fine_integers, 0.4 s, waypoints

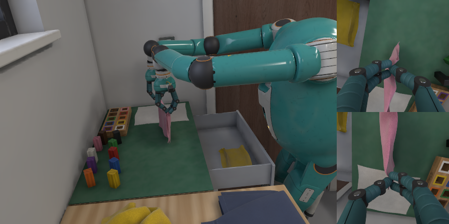R 599 -119 954, 0 0 -100, 90 44 0, 0, tips 0 -10 143, 12 0 146, -12 1 144. L 526 34 958, 0 0 -100, 90 44 0, 0, tips 0 2 144, 12 -10 144, -12 -10 146. Base. Camera 307 1049 1415, 19 -89 -41, -98 -16 -10
59896,-11884,95412,16652,26582,-18,0,0,-995,14347,1152,27,14581,-1151,132,14417,52584,3352,95842,16554,26676,17,0,0,180,14385,1152,-985,14438,-1151,-1043,14568,0,0,0

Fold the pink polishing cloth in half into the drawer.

59894,-11893,95397,16657,26583,-19,0,0,325,13687,1152,-1327,13853,-1151,-685,14002,52580,3352,95831,16554,26679,16,0,0,-1187,13654,1152,-300,14211,-1151,163,14072,-1,1,0
